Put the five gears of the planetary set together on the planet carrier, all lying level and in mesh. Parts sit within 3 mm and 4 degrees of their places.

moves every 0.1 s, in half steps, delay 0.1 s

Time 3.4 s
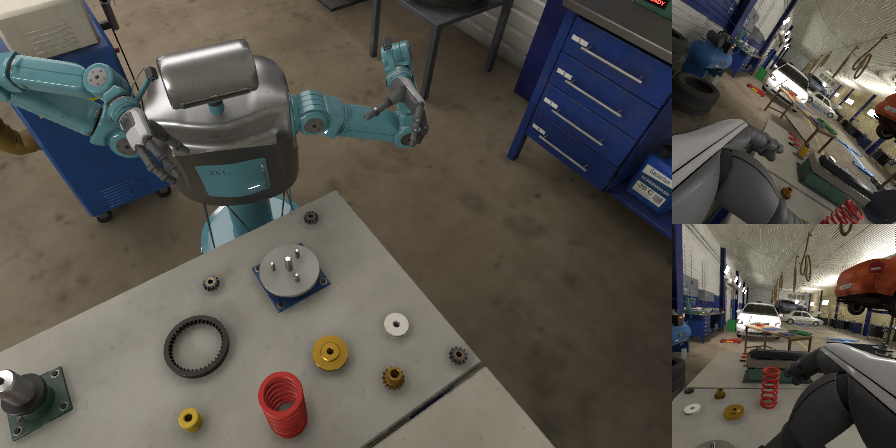C553 R418670419567572482509468406096t515488623i521606624m504606625e312649465 L531669445443520420418493557096t515512623i521394624m504394625e553728512

hold
R499496502 L499496502
R498484504e501480518 L498484504e501486498
R500468504498500499500e503460529 L500468504498500499500e498472499
R500454506e506448533 L500456506e498460504
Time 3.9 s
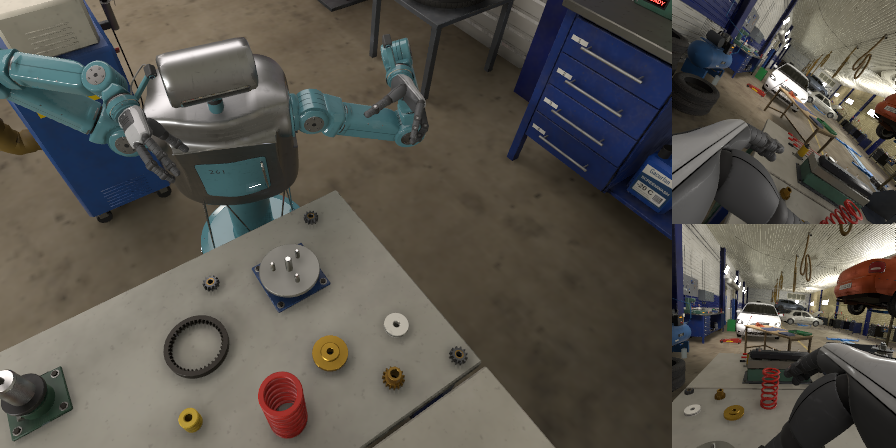C553 R418667420567572482509468406096t515488623i521606624m504606625e312648467 L531666446443520420418494557096t515512623i521394624m504394625e553727512

R498448504e506448528 L498448504e502450505
R500448500e505448524 L500450500e502448505
R500456500e505450519 L500456500e499454508
R500460500e506450518 L500460500e499458508
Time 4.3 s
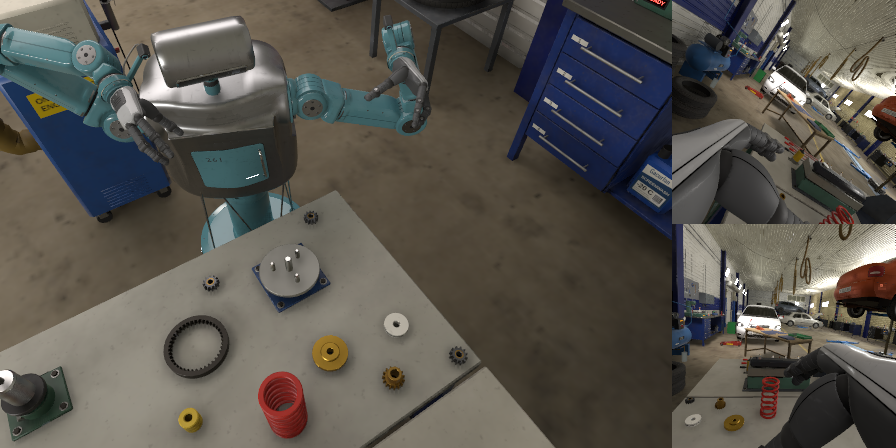C553 R418656420568571482509468406096t515488623i521606624m504606625e313637473 L531656447443520420418494557096t515512623i521394624m504394625e553716513

R500460500e504450517 L500460500e497460507
R500460500e506450518 L500458500e496460509
R501462498e507450516 L500460500e496460509
R501460498e505450513 L501460498e497458507
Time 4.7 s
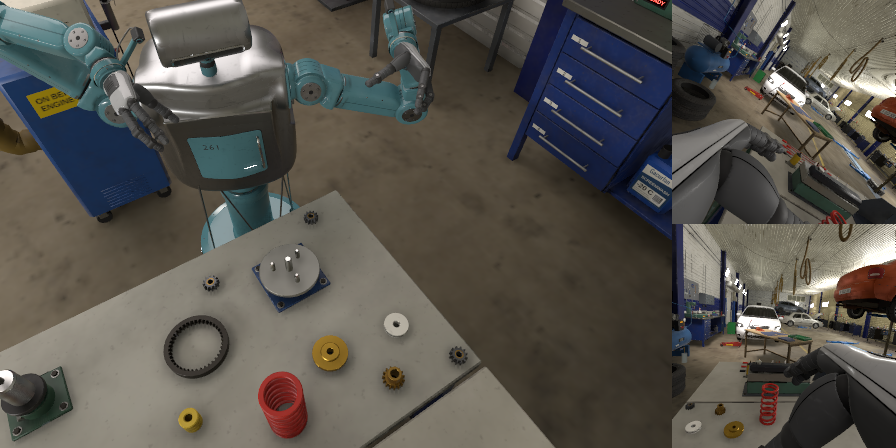C553 R418648420567572482509468406096t515488623i521606624m504606625e314626477 L531647447443520420418494557096t515512623i521394624m504394625e553707515

R499458497e505450513 L501458498e497458507
R499458497e507448514 L501458498e497456507
R501462498e508448512 L502462496e496460505
R502472496e509448510 L500472496502500501500e492470503
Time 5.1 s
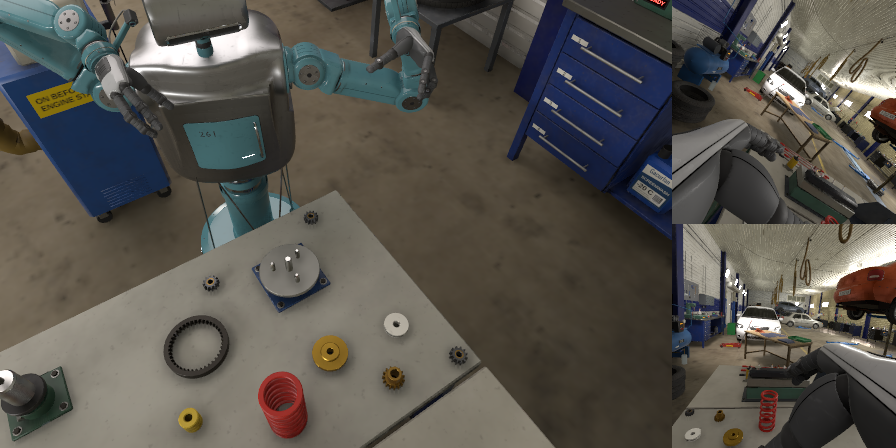C553 R418639420567572482509468406096t515488623i521606624m504606625e316615479 L531638446443520420418494557096t515512623i521394624m504394625e553698516

R500486494502500501500e508464508 L500486496e494484500
L500498496
L502502496
hold
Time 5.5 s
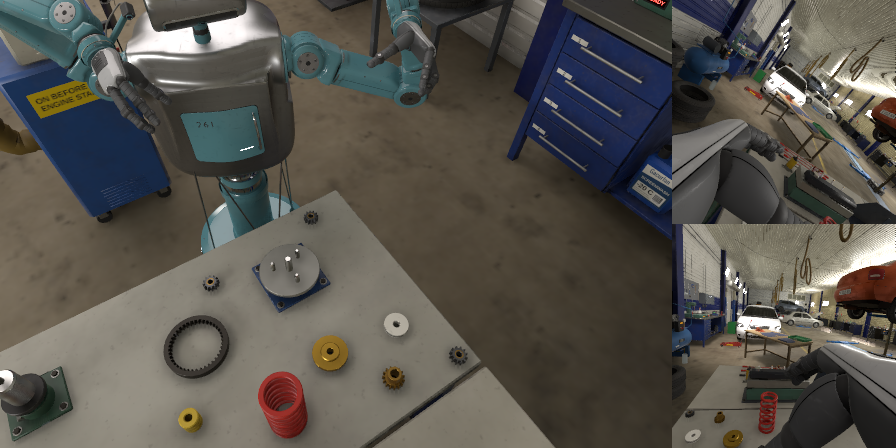C553 R418637419567572483509469405096t515488623i521606624m504606625e317607481 L531636445443520420418493557096t515512623i521394624m504394625e551694516

hold
hold
B501501501
B508505505
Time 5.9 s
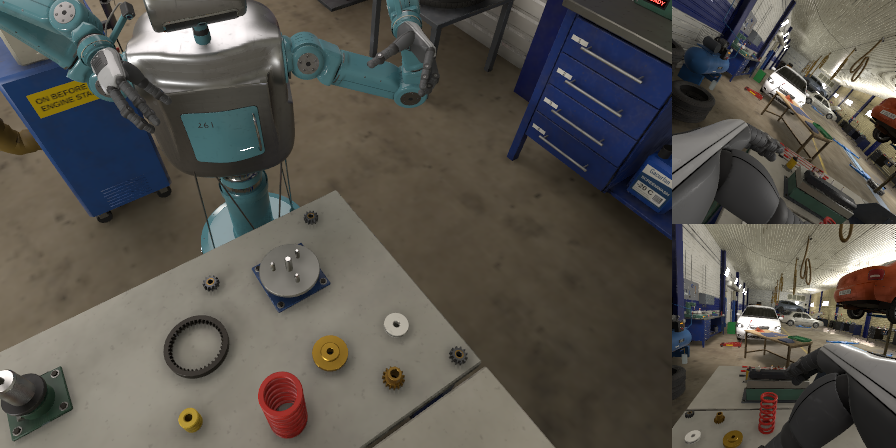C553 R418636419567572483509468406096t515488623i521606624m504606625e317608481 L531636445443520420418493557096t515512623i521394624m504394625e552694516

B520512511
B530519517
B532521518
B526516514
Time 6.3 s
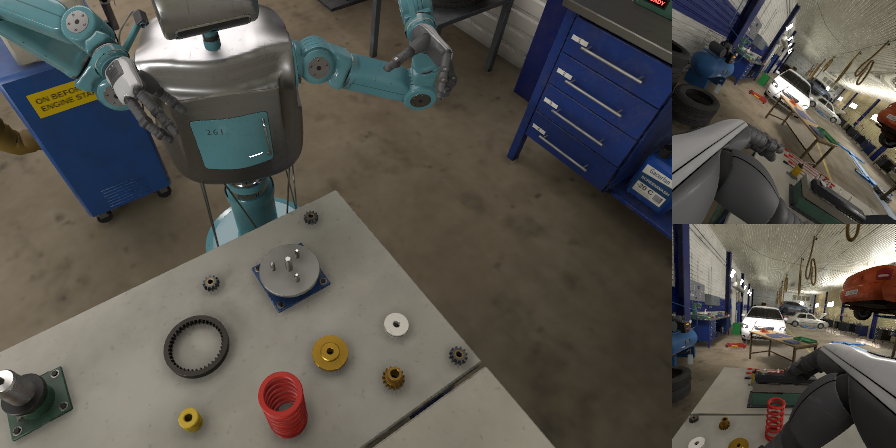C553 R430636411568572485513469406096t515488623i521606624m504606625e325608471 L542636441446520418416493554096t515512623i521394624m504394625e558694514

B512507507
hold
hold
hold
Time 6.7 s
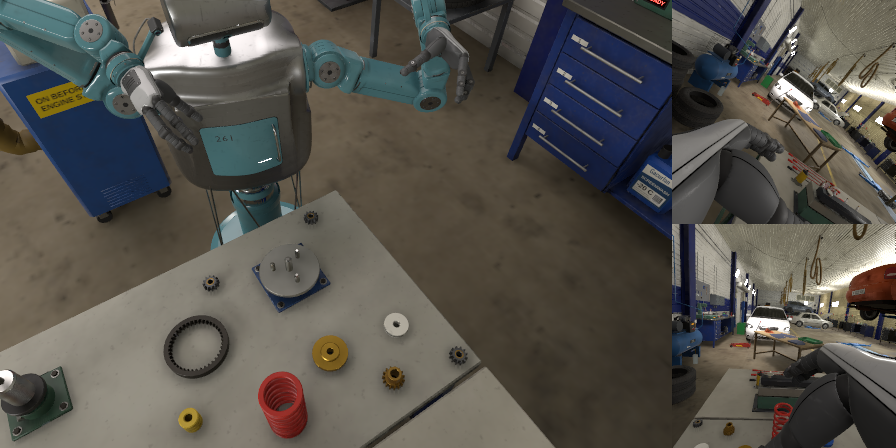C553 R436636407568572486515468406096t515488623i521606624m504606625e332608462 L547635440448520417415493552096t515512623i521394624m504394625e564694512

hold
hold
hold
hold
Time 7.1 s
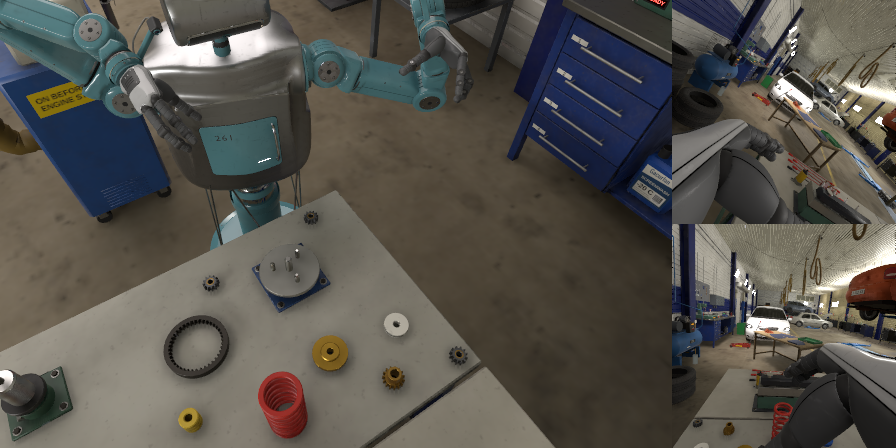C553 R436636407568572486515468406096t515488623i521606624m504606625e331608463 L547635440448520417415493552096t515512623i521394624m504394625e563694512

hold
Rm500499500
Ri498500500m500488501
Ri496500500m500457488
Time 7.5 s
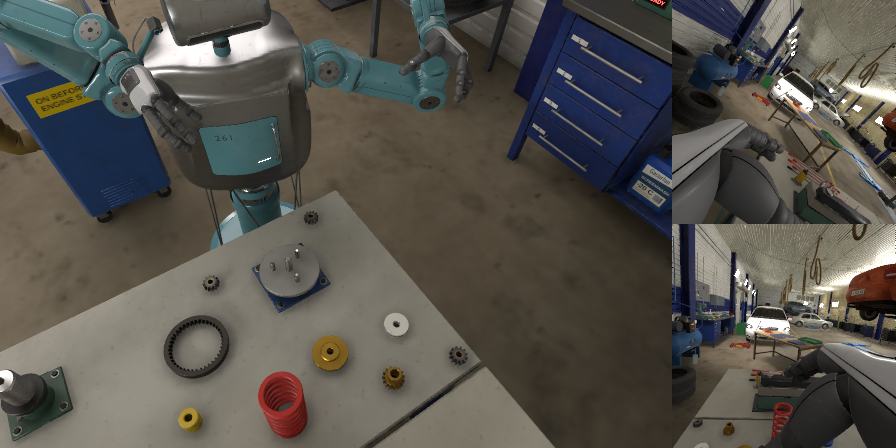C553 R436636407568572486515468406096t515488623i521606624m504605625e331608463 L547635440448520417415493552096t515512623i521394624m504394625e563694512

Ri495500500m501442464
Rm502457455
Ri498500500m502481466
hold
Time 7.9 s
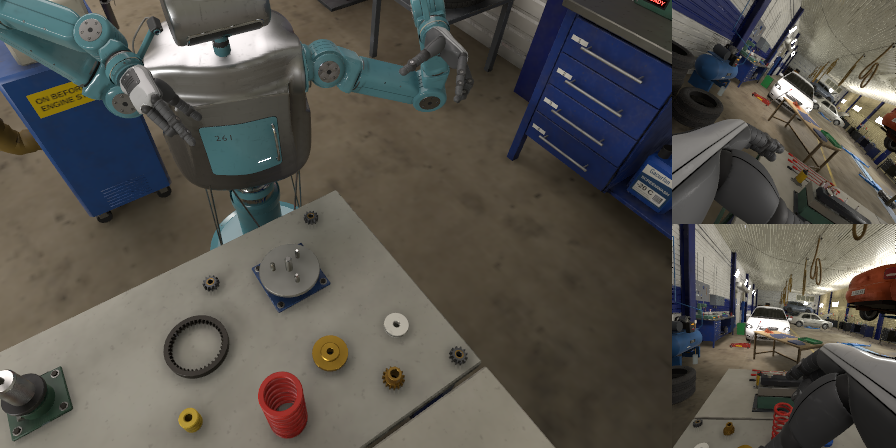C553 R436636407568572486515468406072t515488623i516604624m505546586e331608463 L547635440448520417415493552096t515512623i521394624m504394625e563694512

Rm500498493
Rm500499495
hold
R500502500504500497500
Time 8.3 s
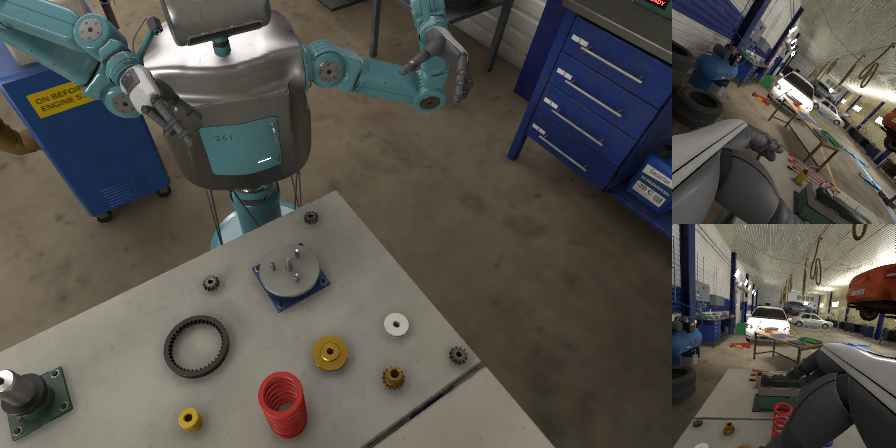C553 R436636407568572486515468406072t515488623i516605624m506543575e331608463 L547635440448520417415493552096t515512623i521394624m504394625e563694512

R499502502511502492500
R498504504520504485500
R498506504529504481500e491508496
R498506504536506475500
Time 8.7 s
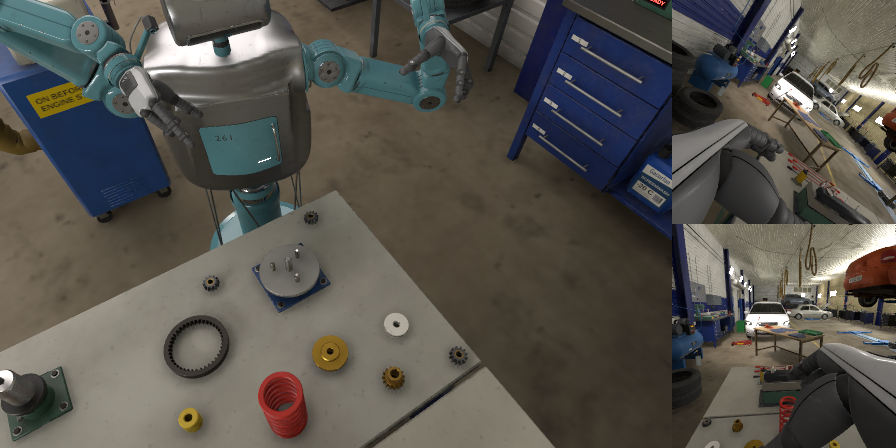C553 R436637408573568493511478403072t515488623i516605624m506543574e330609462 L547635440448520417415493552096t515512623i521394624m504394625e563694512

R497504505544508468500e485512495
R497504505554510462500
R496500503561512456500e480520490
R494494499568514451500
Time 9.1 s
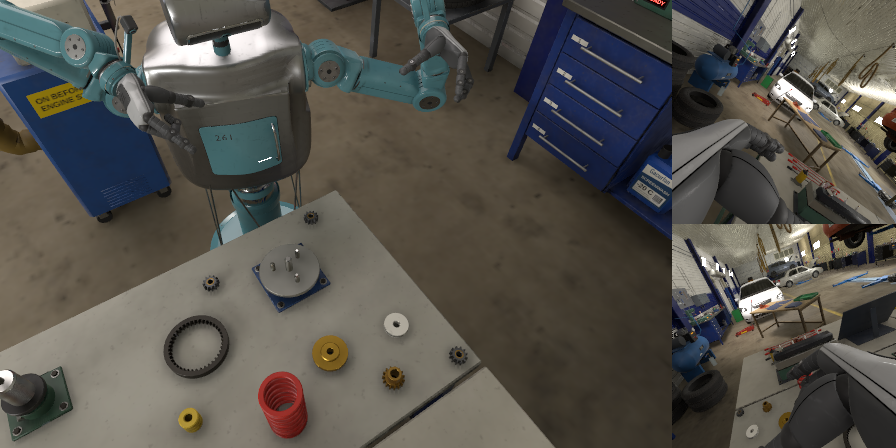C553 R436637410588547508503511401072t515488623i516605624m506543574e327611460 L547635440448520417415493552096t515512623i521394624m504394625e563694512

R491488496575518445500e476526491
R487486489581520442500e478526491
R485484481588522438500e476530491
R478484472594524434500e474536485
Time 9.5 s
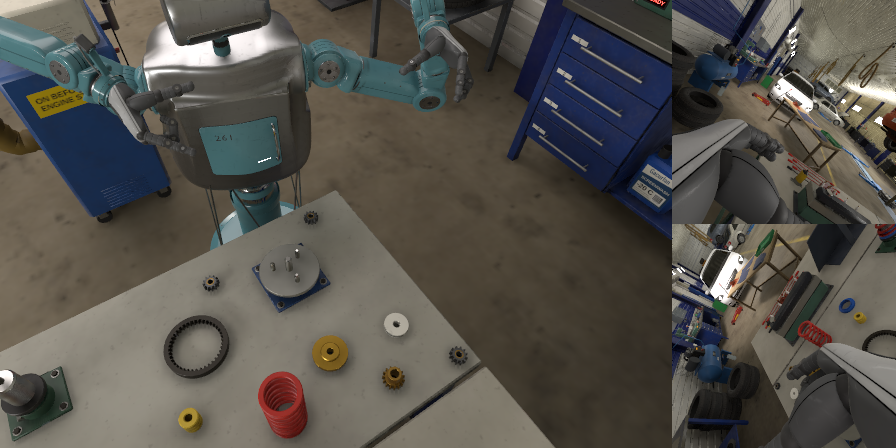C553 R434632408600501509507562422072t515488623i516605624m506543574e322617458 L547635440448520417415493552096t515512623i521394624m504394625e563694512

R471486459598526430500e472540484
R462492450604528428500e473542487
R455502441608530428500e475542488
R450516434611530427500e475544488
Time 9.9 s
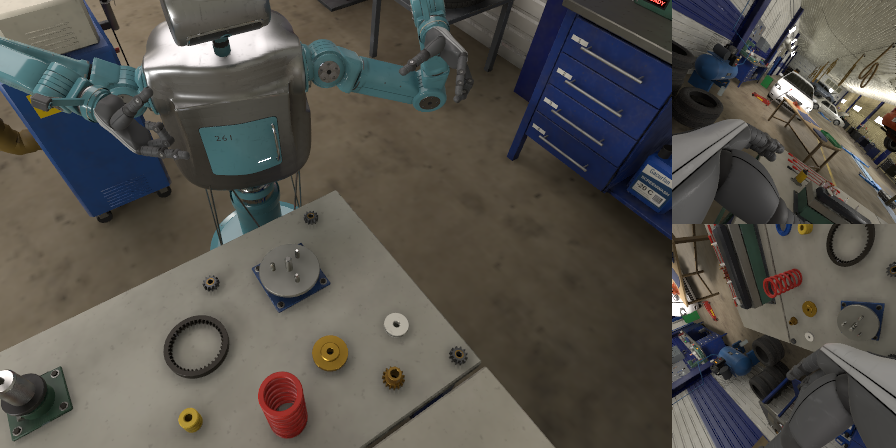C553 R427628397585456472539590478072t515488623i516606624m506543574e316625455 L547636440448520417415493552096t515512623i521394624m504394625e563694512

R444534431613532426500
R440552431618534426500
R441570438618534426500
R446588447619534429500
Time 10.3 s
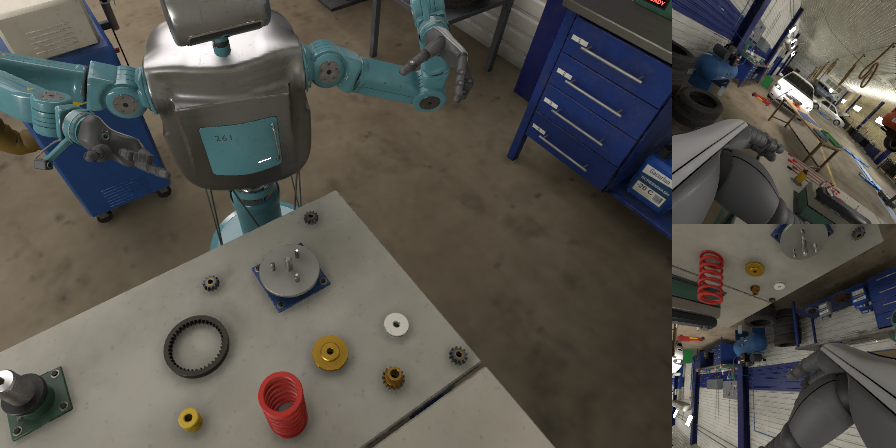C553 R413637381547467418582550527072t515488623i516605624m506543574e311635453 L547635440448520417415493552096t515512623i521394624m504394625e563694512

R450602460617532432500
R459612476618532435500e483552494
R468618493616532438500
R480620510614532444500
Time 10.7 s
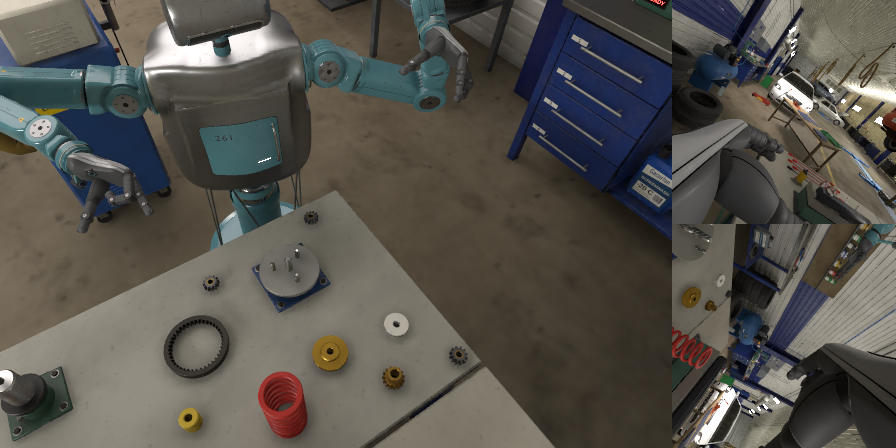C553 R402662373523530408596480518072t515488623i516605624m506543574e307646451 L547635440448520417415493552096t515512623i521394624m504394625e563694512

R490616526610530447500e491546496
R497608539608528452500e494548495
R504596551602526458500
R510584558596524462500
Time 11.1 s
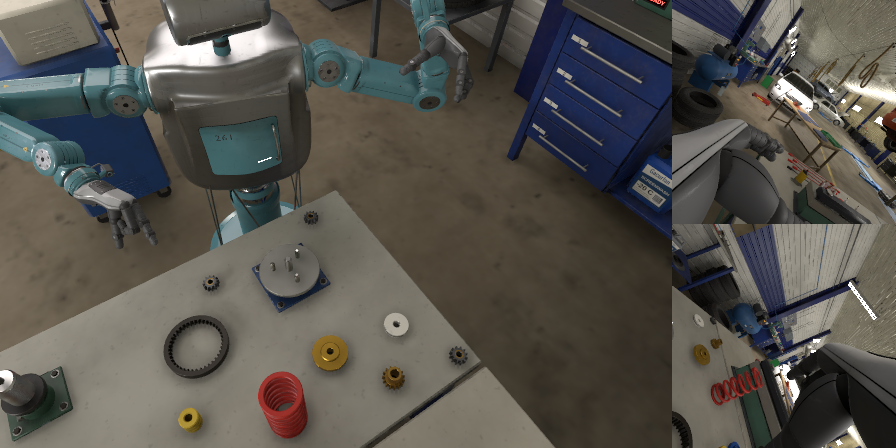C553 R401688381530581450580450466072t515488623i516606624m506543574e305657450 L547635440448520417415493552096t515512623i521394624m504394625e563694512

R514570562589520467500e497538501
R517556561583516471500e498532499
R518544560576514477500e499528502
R517534557565512480500e500526500
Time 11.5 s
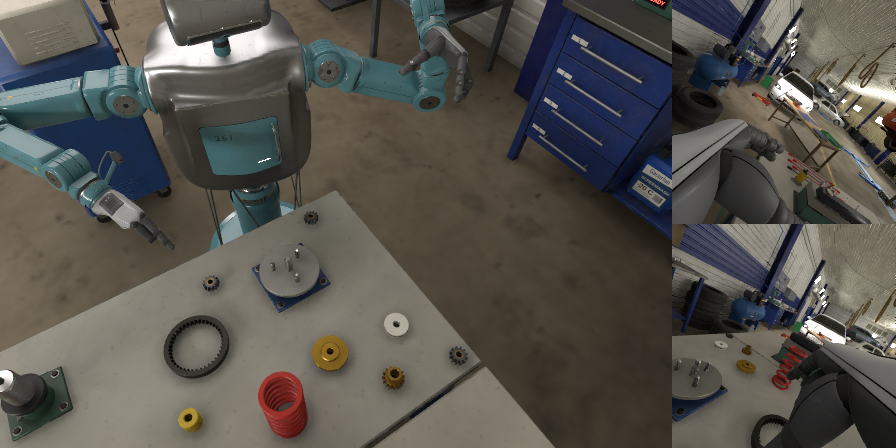C553 R405703396547588501562468428072t515488623i516606624m506543574e305666450 L547636440448520417415493552096t515512623i521394624m504394625e563694512

R516524550557508483500e500522504
R513516542546506487500e499520502
R509510531537506491500e500516500
R507506523528504493500e499510502
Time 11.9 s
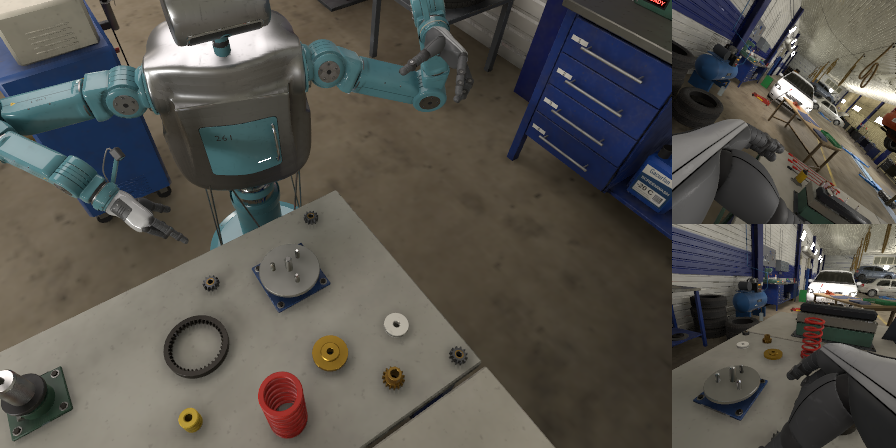C553 R408707407558576530554492416072t515488623i516606624m506543574e305671450 L547635440448520417415493552096t515512623i521394624m504394625e564694512

R504504515518502495500
hold
R501500503
R500500500
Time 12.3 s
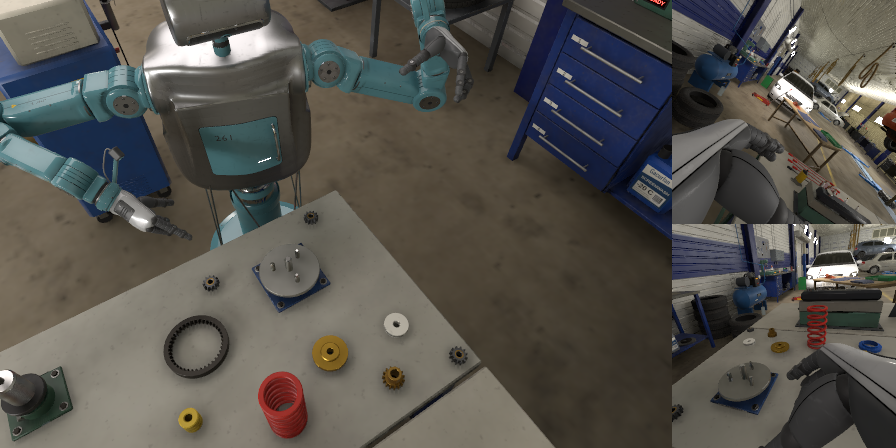C553 R409707410560570538553500415072t515488623i516606624m506543574e305672450 L547635440448520417415493552096t515512623i521394624m504394625e563694512

hold
hold
R502518487t500504501i500497501
R505536471t500509501i500491501
R509556453t500511501i500489501
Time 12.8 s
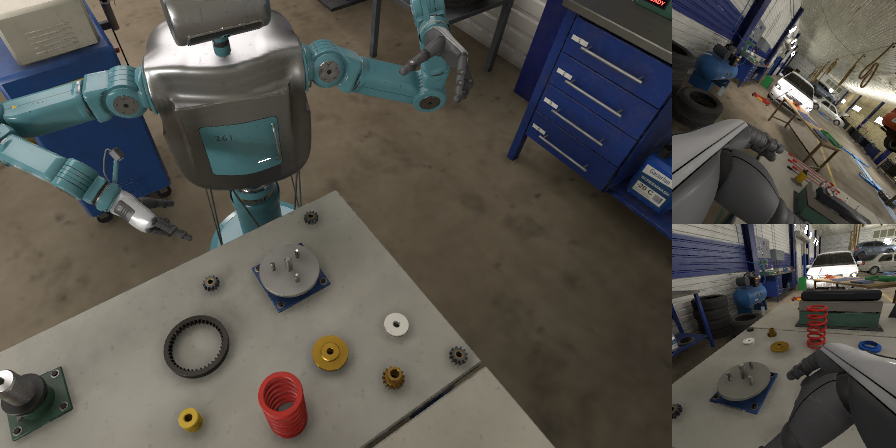C553 R409709409560571537553500415071t515489623i516605624m506543574e305677450 L547635440448520417415493552096t515512623i521394624m504394625e563694512

R510570443t500513500i500488500
R513580437t500512500i500487500
R513582435t500512500i500487500
R514578444t500503500i500497500
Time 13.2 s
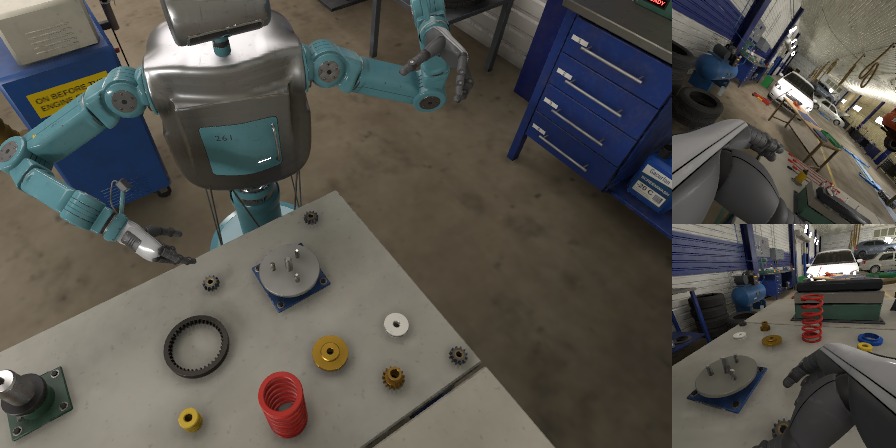C553 R411723398560570538553500415047t515504624i516589625m506543574e313698446 L547635440448520417415493552096t515512623i521394624m504394625e563694512

R512570457t500512500i500490500m500500499
R509554476t500502500i500497500m500501500
R507538490t500504500i500495500
R505520498i500498500
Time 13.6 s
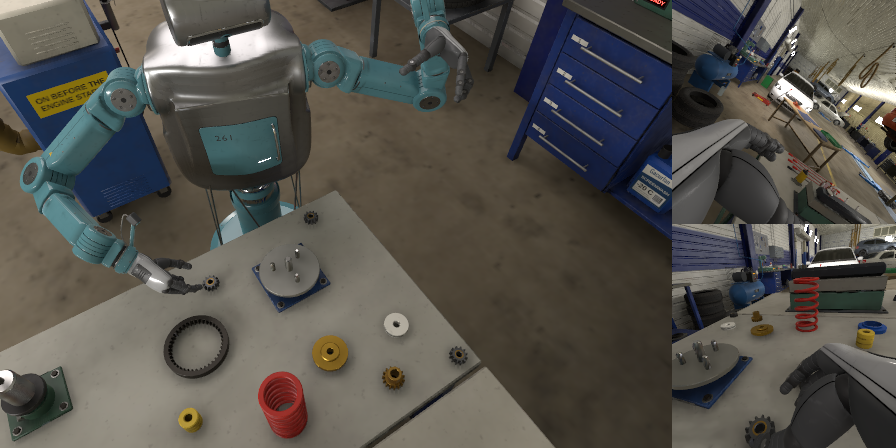C553 R414737389560570538553500415032t515514624i516578625m506543574e322709443 L547635440448520417415493552096t515512623i521394624m504394625e563694512

Rt501515498i501484498m500500498
Rt500501500i499500500m500499500
Rt499499500
Rt499495501m500500501
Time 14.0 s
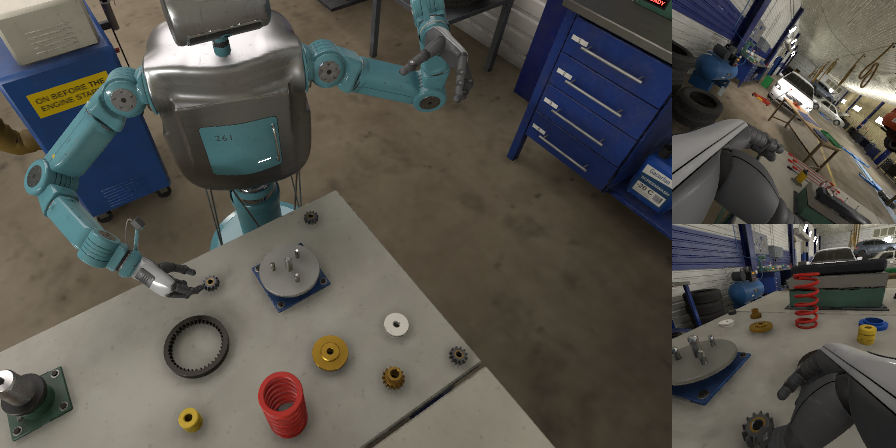C553 R415740388560571537553500415021t516521624i516570625m506544573e323710443 L547635440448520417415493552096t515512623i521394624m504394625e563694512

R500502500
R506514505
R514528511500498500500
R522536515
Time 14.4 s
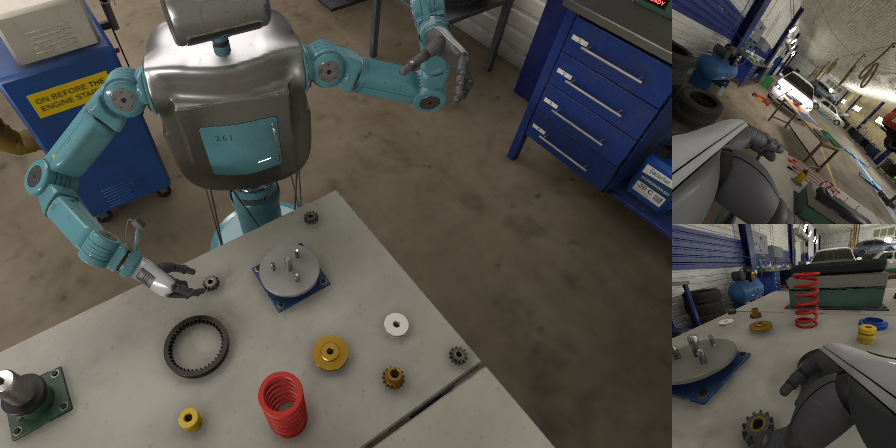C553 R415741389560571537553500415030t515516625i515577625m506544574e323711443 L547635440448520417415493552096t515512623i521394624m504394625e563694512

R522536515
R518530513
R514520509
R507510503
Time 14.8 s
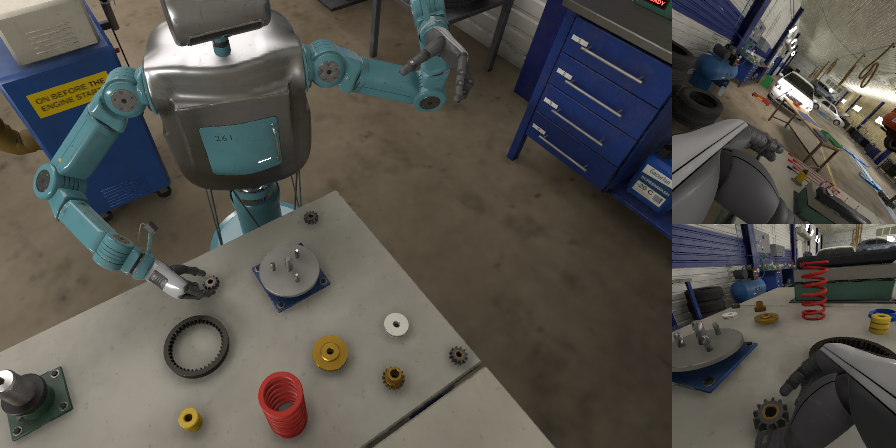C553 R419748392560571538554500416030t515516625i515577625m506544574e326715444 L547635440448520417415493552096t515512623i521394624m504394625e563694512

R502504501
hold
hold
Rt500505500i500497500
Rt500508500i500495500
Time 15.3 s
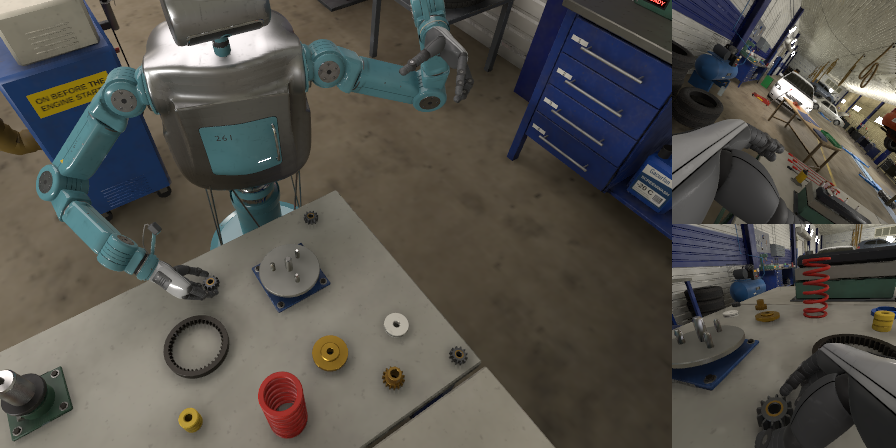C553 R420750392560571538554500416029t515516625i515577625m506544574e326716445 L547635440448520417415493552096t515512623i521394624m504394625e563694512

Ri500495500
Rt500501500i500495500
Ri500498500
Rt501506499i501495499m500500499
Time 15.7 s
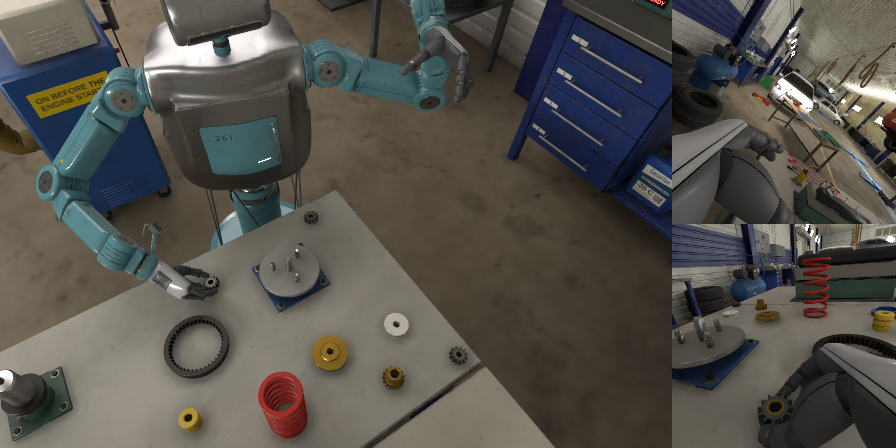C553 R420750392560571538554500416022t515521625i515573625m506544574e326716445 L547635440448520417415493552096t515512623i521394624m504394625e563694512

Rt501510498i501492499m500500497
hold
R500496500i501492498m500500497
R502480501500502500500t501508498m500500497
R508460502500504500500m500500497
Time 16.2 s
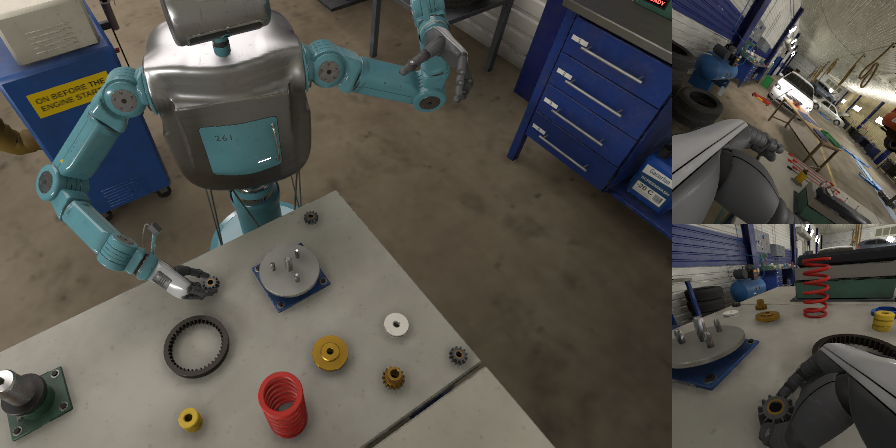C553 R420749392560571538554500416019t515524624i515571625m506544571e326716444 L547635440448520417415493552096t515512623i521394624m504394625e563694512

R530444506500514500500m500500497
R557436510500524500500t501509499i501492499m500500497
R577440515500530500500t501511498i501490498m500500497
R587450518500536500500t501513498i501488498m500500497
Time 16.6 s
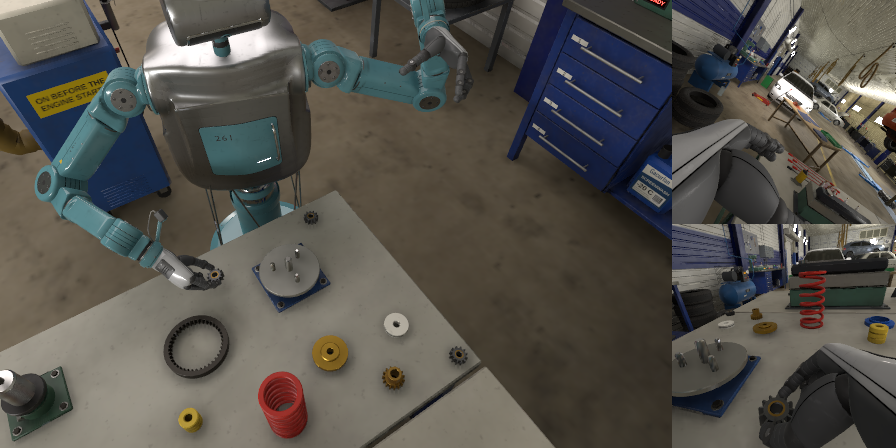C553 R427739393563571532545500411018t515524624i516571625m506544567e327716443 L547635440448520417415493552096t515512623i521394624m504394625e563694512

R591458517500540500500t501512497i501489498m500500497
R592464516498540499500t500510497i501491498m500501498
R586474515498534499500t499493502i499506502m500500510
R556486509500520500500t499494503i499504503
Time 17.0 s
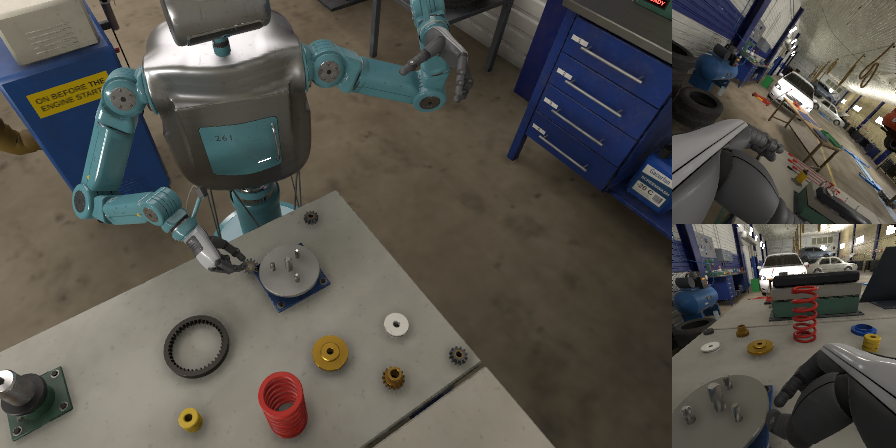C553 R446730396569571514520500402000t516539621i517557622m506544563e348729441 L547635440448520417415493552096t515512623i521394624m504394625e563694512

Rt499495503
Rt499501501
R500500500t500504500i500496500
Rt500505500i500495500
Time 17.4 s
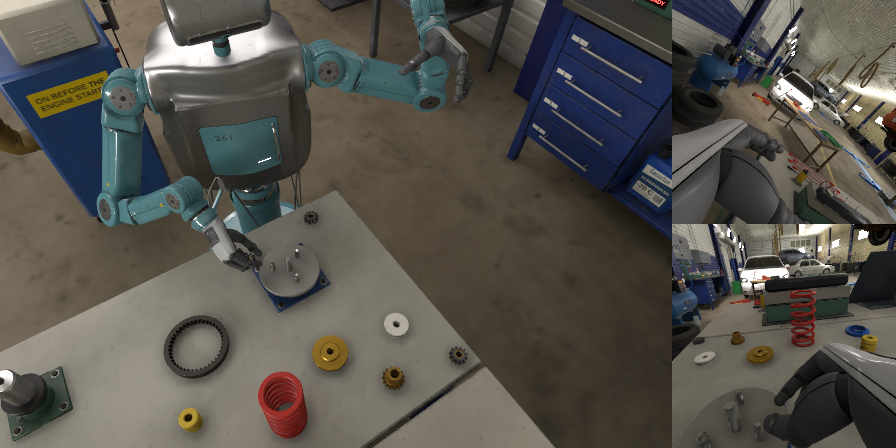C553 R453728397570571508511500401004t515534624i516561625m506544574e358733440 L547635440448520417415493552096t515512623i521394624m504394625e563694512

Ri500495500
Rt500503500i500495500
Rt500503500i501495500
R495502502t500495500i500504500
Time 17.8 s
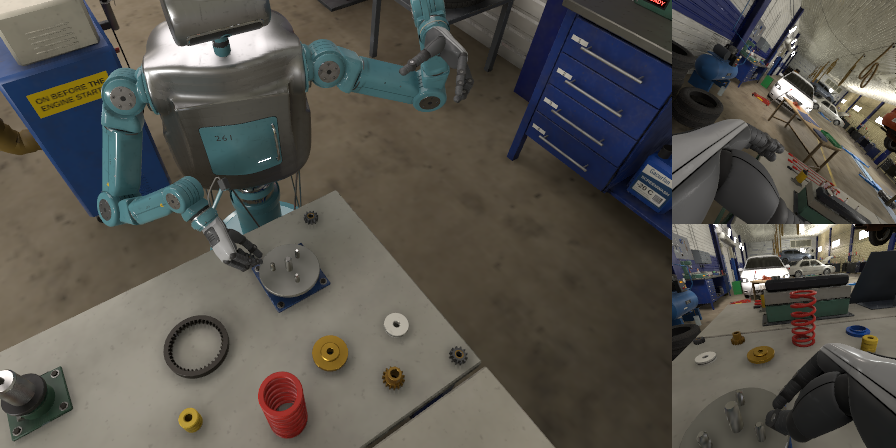C553 R453728397570571508511500401000t515538624i516556626m506544574e358733440 L547635440448520417415493552096t515512623i521394624m504394625e563694512

R481510513499504497500t500489500i499511499
R462520524499508493500t500484500i499517499
R438532537501516485500t500482500i499518500
R423538545502520481500i500513500
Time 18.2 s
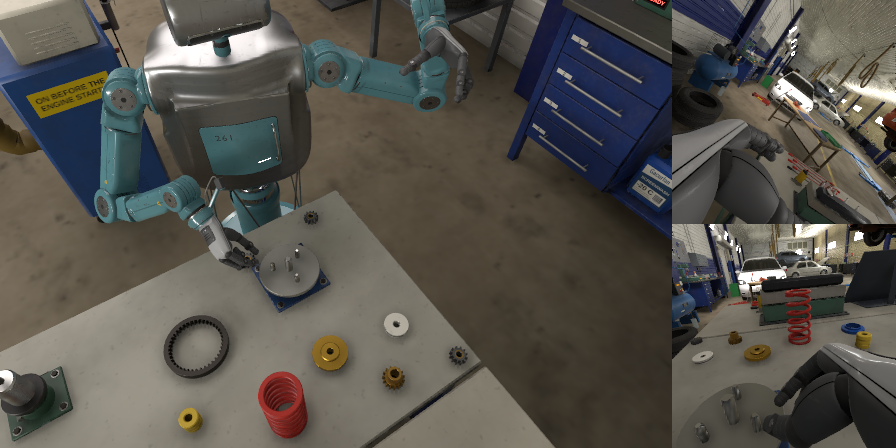C553 R449730400572569506508499400009t515530624i516564625m506544574e353734446 L547636440448520417415493552096t515512623i521394624m504394625e563694512

R424540548502520483500t500492500i500507500
R438540541501518485500
R462536528499512488500
R483530516
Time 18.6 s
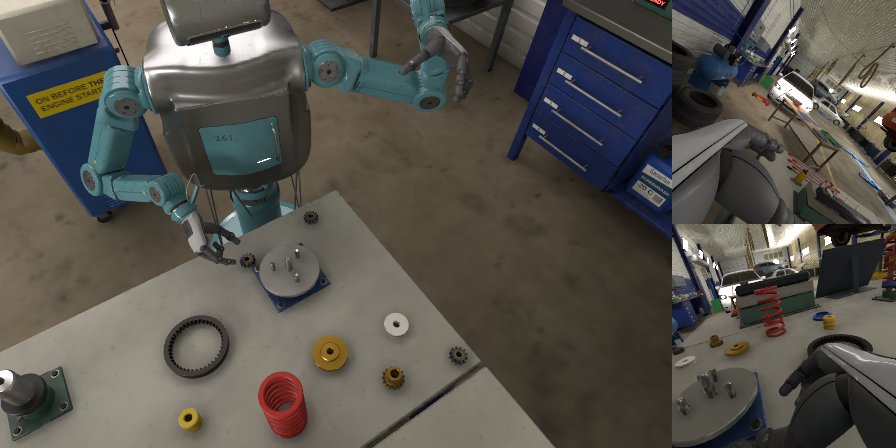C553 R434737408580560495494500400029t515517624i516577625m506544574e337732470 L547635440448520417415493552096t515512623i521394624m504394625e563694512

R495518506501502498500
hold
hold
R503502499
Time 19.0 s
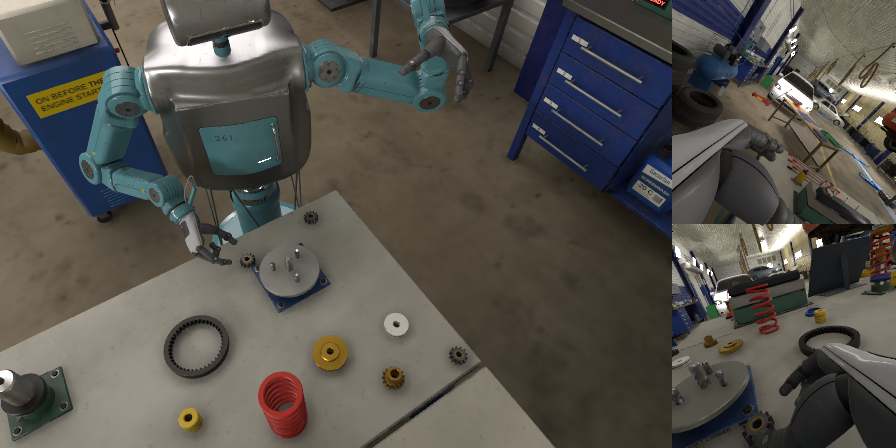C553 R432741411582557493492500400029t515516624i515577625m506544574e335731477 L547635440448520417415493552096t515512623i521394624m504394625e563694512

R513512500
R524524501500502500500
R531530500e530518506
R531532500
